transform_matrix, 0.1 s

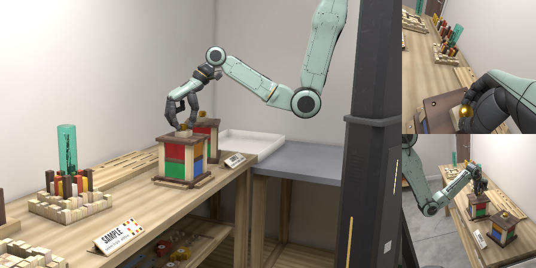R 422 344 180, -1 0 -100, 53 85 -1, 24, tips 19 28 149, 32 70 150, 9 71 150, -14 51 68. Base. Camera -707 1273 467, 73 -65 -21, -67 -74 1
matrix: -0.846 0.533 -0.009 0.422 0.533 0.846 -0.003 0.344 0.006 -0.007 -1.000 0.180; gripper: 0.024; thumb: 0.019 0.028 0.149; index: 0.032 0.070 0.150; middle: 0.009 0.071 0.150; ring: -0.014 0.051 0.068
base: 0.000 0.000 0.000

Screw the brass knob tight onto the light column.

matrix: -0.653 0.757 -0.002 0.423 0.757 0.653 0.004 0.343 0.004 0.001 -1.000 0.179; gripper: 0.009; thumb: 0.021 0.038 0.147; index: 0.030 0.063 0.148; middle: 0.008 0.066 0.148; ring: -0.014 0.051 0.067
